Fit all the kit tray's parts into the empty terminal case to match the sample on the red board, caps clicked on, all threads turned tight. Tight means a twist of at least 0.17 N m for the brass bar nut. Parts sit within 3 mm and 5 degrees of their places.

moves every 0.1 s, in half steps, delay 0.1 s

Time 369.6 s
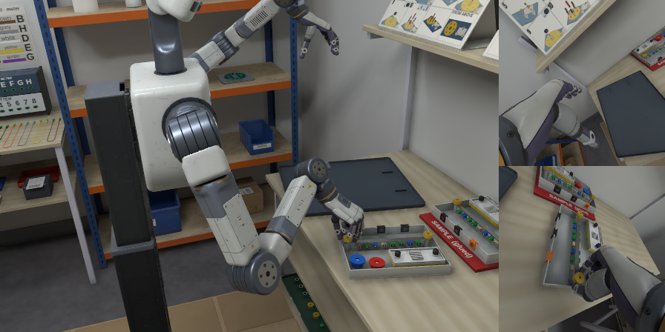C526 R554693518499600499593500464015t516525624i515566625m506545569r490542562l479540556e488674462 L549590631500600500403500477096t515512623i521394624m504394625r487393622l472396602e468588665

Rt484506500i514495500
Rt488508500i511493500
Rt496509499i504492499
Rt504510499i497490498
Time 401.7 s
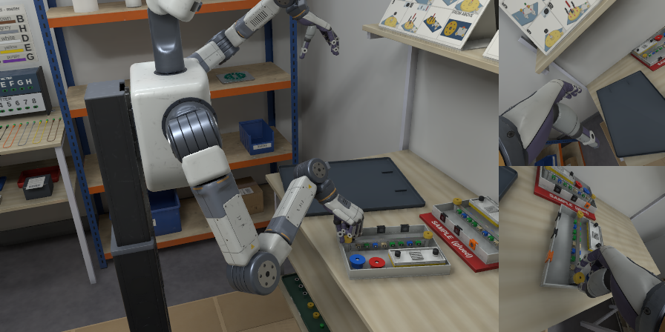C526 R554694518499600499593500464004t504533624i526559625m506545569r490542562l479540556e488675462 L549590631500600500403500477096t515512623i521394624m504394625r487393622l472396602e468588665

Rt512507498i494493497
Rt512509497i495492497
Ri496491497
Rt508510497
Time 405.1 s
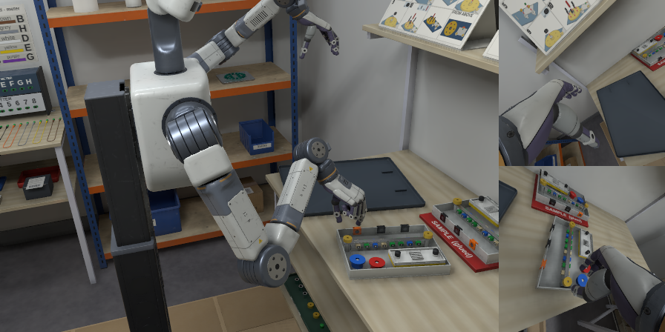C526 R554679518499600499593500464032t514515626i516581627m506544586r490540566l479539559e494673466 L549590631500600500403500477096t515512623i521394624m504394625r487393622l472396602e468588665

Rt501473497i504523497m499554540
Ri507514497m502547519
Rt500492498m502529503
Rm501514499
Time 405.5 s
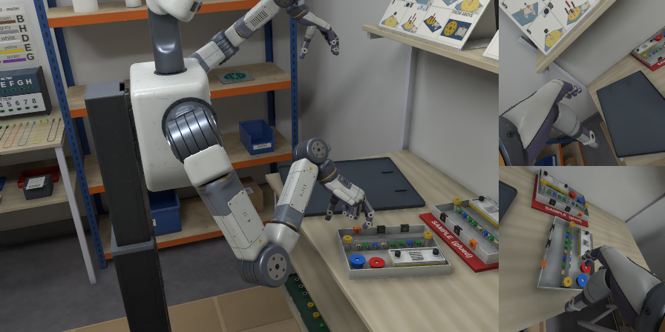C526 R554679518499600499593500464096t515490623i522605625m505596626r490540566l479539559e494673466 L549590631500600500403500477096t515512623i521394624m504394625r487393622l472396602e468588665

hold
hold
Lt502499500i500499499
Lt527482502i501494497m500494499r500498500
Lt554452492i503477488m500480496r499489496l498497498
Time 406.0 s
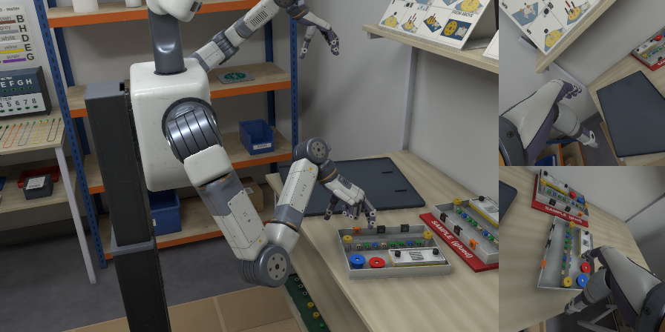C526 R554679518499600499593500464096t515488623i524606624m506606625r490540566l479539559e494673466 L549590631500600500403500477096t516512623i521394624m504394625r487393622l472396602e468588665

Lt557424473i504470481m500466487r497476488l495493495
Lt526411455i504473480m500466484r496471483l491486488
Lt490427458m500477485r497480486l490485486
Lt478456473m500489491r498490492l493487488
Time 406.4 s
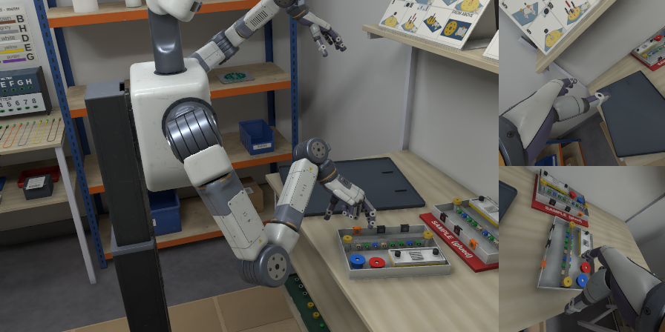C526 R554679518499600499593500464096t515488623i524606624m506606625r490540566l479539559e494673466 L549590631500600500403500477062t579440601i525366607m504361615r485370611l468391599e468588665

Lt489484489i500501500m500495495r499495495l496494494
Lt497503503i495517514m500513509r499502502
Lt495518512i491548526m500557520r501534517l501515510
Lt484531514i491576523m501596495r505582507l508554514
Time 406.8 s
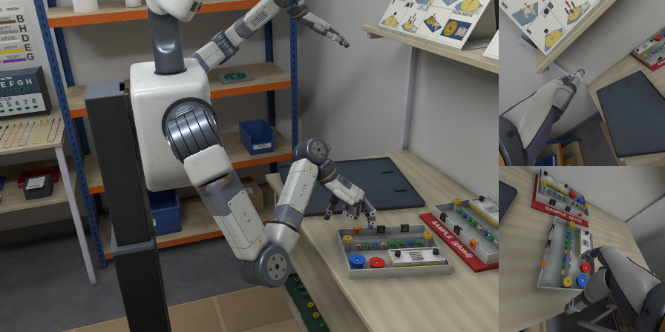C526 R554679518499600499593500464096t515488623i524606624m506606625r490540566l479539559e494673466 L549590631500600500403500477023t561401578i523369609m504358612r483362604l461380589e468588665

Lt472541505i497576509m502587460r507593467l515577488
Lt469538495i500548498r505562448l514563461
Lt477528493i501519496r503520457l512528458
Lt487515494i500504499m501502493
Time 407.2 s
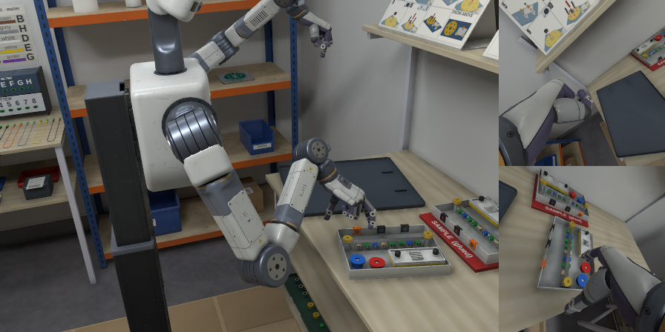C526 R554679518499600499593500464096t515488623i524606624m506606625r490540566l479539559e494673466 L548590631500600500403500477000t535440586i517448626m506454585r489459583l473458583e468588665

Lt492505495i500498501m500501495r500500495
R500504500500498500500t500514501i500491501m500490500 L501506493t493505498i499495501l500500498
R500510500500492500500t500516501i500488501m500487500 L508520477t493507498i499494500
R500516500500480500500t500515500i500487500m500487500e495496469 L514540457t493506498
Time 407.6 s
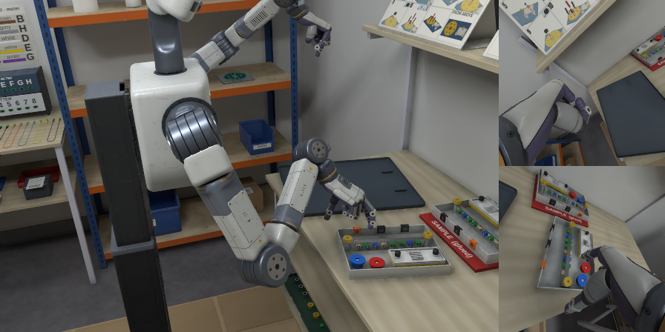C526 R554679518499600499594500465096t515490624i524603625m506605625r490540566l479539559e494673466 L549590631500600500403500477000t530449585i519461621m506457576r490460566l478462560e468588665

R500512500500464500500t500512500i500489500m500488500 L522560436500502500500i498491502
R501508497500450500500t500514500i500488500m500488500 L528576418497506499500t497503498i499495502
R499504498500442500500t500514500i500488500m500488500 L531584406494514496500i499496502
R499504498500436500500t500512500i500489500m500488500 L533588399491524493500i499498501
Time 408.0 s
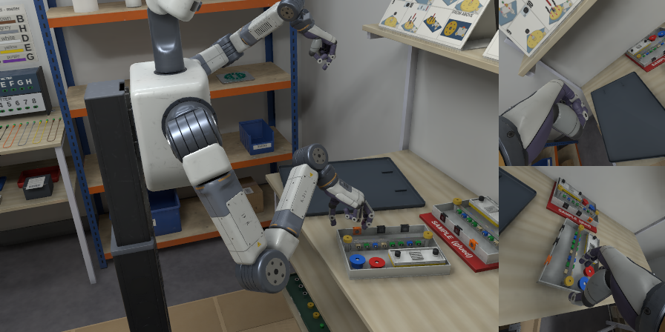C526 R554681518499600498599500486062t515510624i523587626m506587625r490540566l479539559e493672458 L552601620500600500402500479000t523455583i518453622m506457575r490460566l478462560e472591663

R500502500501434502500t500509500i500488500m500488500 L531588395490532491500t499500499
R500502500503434501500t500501500i500495500m500494500 L532584392488536488500e529548481
R500502500503434501500t500501500i500495500m500495500 L532580392487540486500e526548480
R499504498503432501500i500499500m501500500 L533580390487542484500e525554478
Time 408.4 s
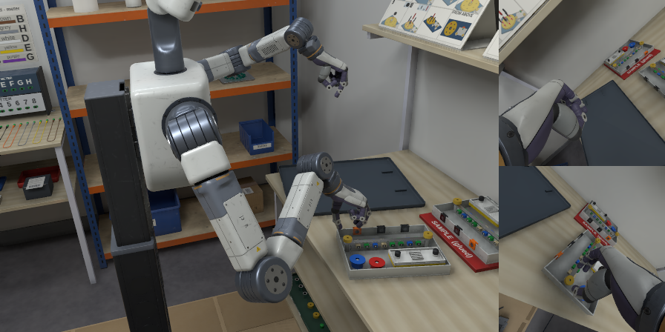C526 R554682518499600498596501529036t515522624i524573625m506573625r490540566l479539559e494667445 L559618599505600493400504498000t521457581i517451623m506457575r490460566l478462560e479601660

R502502499503432501500t500505499i500497499m500498499r500500499l500500499 L532578388488544481500e527558473
R502502499502432499500t500499500i500499500m501500500r499500500l500500501 L533578385487546480500
R502502499500434500500t500503500i500497500m500497500r500500499l500499500 L534576387488548477500
R500502500501434502500t500499500i500501500m500501500r500500501l500500501 L533576390490546476500
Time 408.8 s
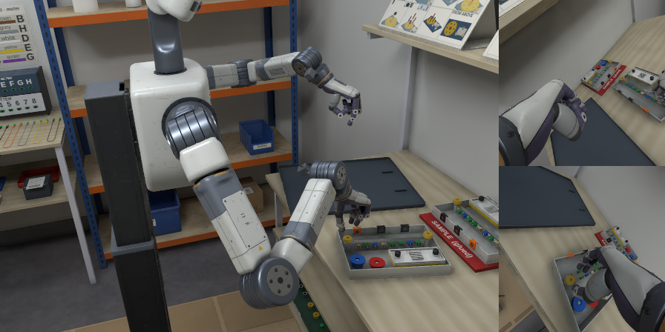C526 R554683518500600498569501572034t515523624i524571625m506572625r490540566l479539559e498658432 L566635574513597481406518530000t521456581i517451623m506457575r490460566l478462560e486615652

R500502500501434502500t500505500i500498500m500498500r500500499l500500499 L532578388492546475500
R500502500503432501500t500500501i500501500m500500501r500500501l501500500 L534576387492544475500
R502504499503432501500 L534576387492542475500
R502504499503434501500t500498500 L534578387493538475500e540542432
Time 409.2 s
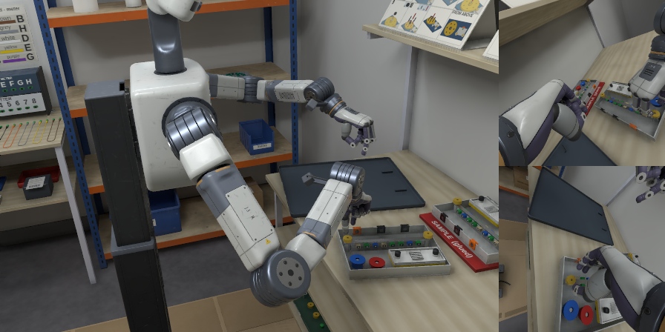C526 R553683518501600498536501593030t515525624i523570625m506571625r490540565l478539559e502653430 L571648554519594471421532552000t521456581i517451623m506457575r490460566l478462560e491623644

R500504500501434502500 L534582387495536474500
R500502500501436502500 L535586394496530476500
R500502500501444502500 L530596404496526480500
R500504500500456500500 L526602423497518484500
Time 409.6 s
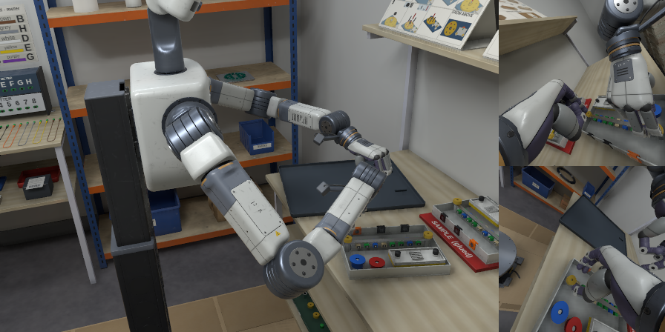C526 R554684518500600499491501600033t515523624i524571625m506571626r490540566l479539559e509649432 L577664531525589462442545568000t521456581i517451623m506457575r490460566l478462560e500631629

R500510500500468500500 L517606453
R498512501500482500500 L509598481500502496500
R498508501500492500500 L504580498
L503552501
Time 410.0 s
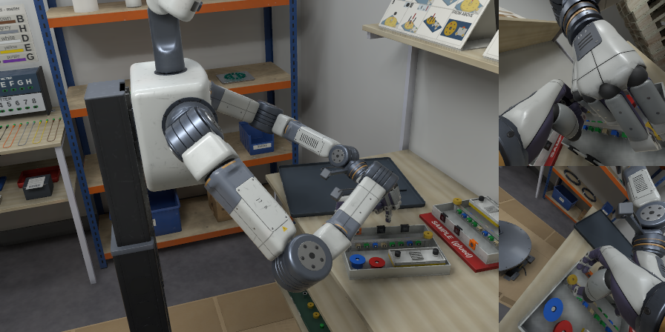C526 R554685518500600500468500595033t515523624i524571625m506571626r490540566l479539559e513648435 L581683520528587459451550572000t521456581i517451623m506457575r490460566l478462560e502639617

L501524502
hold
hold
hold
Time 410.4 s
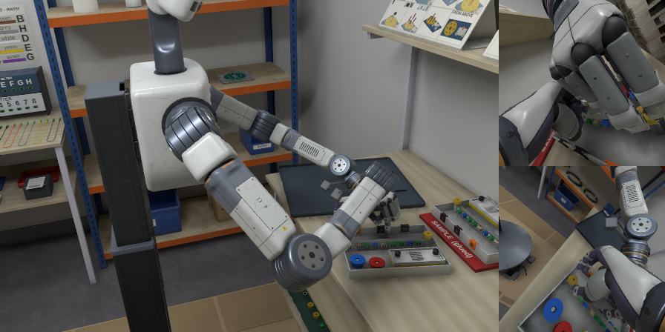C526 R553685518500600500467501595033t515523624i524571625m506571626r490540566l479539559e513649435 L581690520528587459452550572000t521456581i517451623m506457575r490460566l478462560e500644614

hold
L502502499
L502510499
L503520497
L503522497
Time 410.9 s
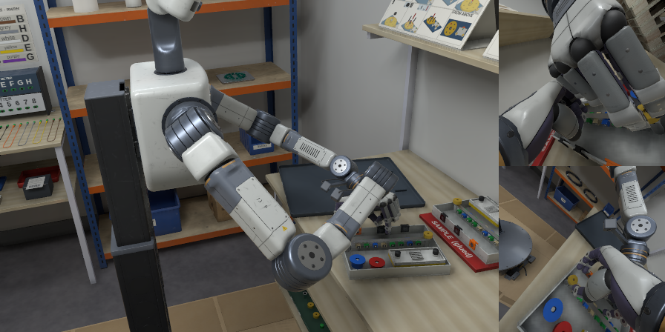C526 R553685518500600500467501595033t515523624i524571625m506571626r490540566l479539559e513649435 L581692520528587459451550572000t521456581i517451623m506457575r490460566l478462560e499645612

L501520497
L502516499
L502514499
L504514498
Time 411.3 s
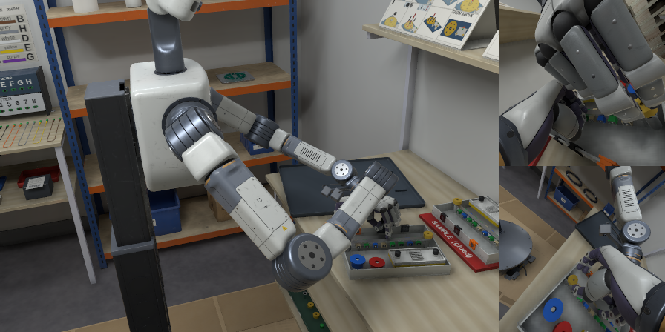C526 R553685518500600500467501595033t515523624i524571625m506571626r490540566l479539559e513649435 L582695520528587459452550572000t521456581i517451623m506457575r490460566l478462560e498648610

L504516498
L502520499
R504502498
L502522499501500502500
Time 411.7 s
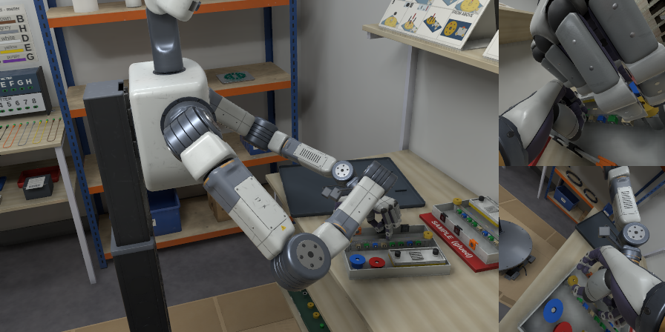C526 R553685518501600500467501595033t515523624i524571625m506571626r490540566l479539559e513649435 L582695519529586458452551571000t521456581i517452623m506457575r490460566l478462560e497649608

hold
Li500499500
Li500501500
Li500502499
Li500504498
Li501506498
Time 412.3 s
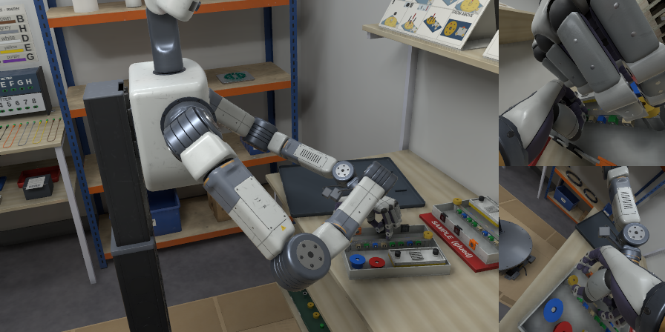C526 R553685518501600500467501595033t515523624i524571625m506571626r490540566l479539559e513649435 L582695519529586457452552571000t521456581i518453622m506457575r490460566l478462560e497650608

R504506498 L500524500i501507497
R504520498501500502500 Li501508497
R504534498
R504538498 Li502510496
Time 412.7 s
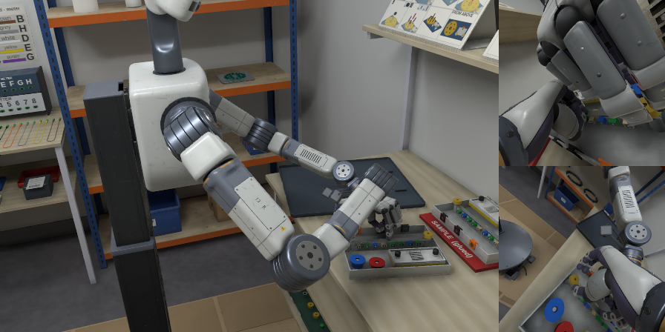C526 R553687518500600500468500595033t515523624i524571625m506571626r490540566l479539559e512649435 L582695519529586457452552571000t521456581i518455621m506457575r490460566l478462560e497650608

R504534500
R503526501
R503516501 L497526503i501505498
Li501508496
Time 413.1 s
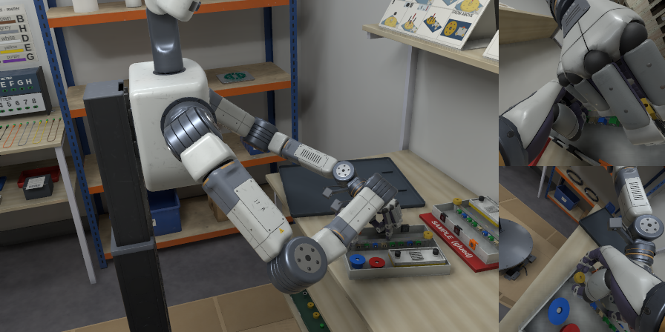C526 R553693518500600500468500595033t515523624i524571625m506571626r490540566l479539559e511651436 L583695519529586457452552571000t521456581i518456622m506457575r490460566l478462560e497650607

Li501505498
Li500511496
Li497509496
Li500508497
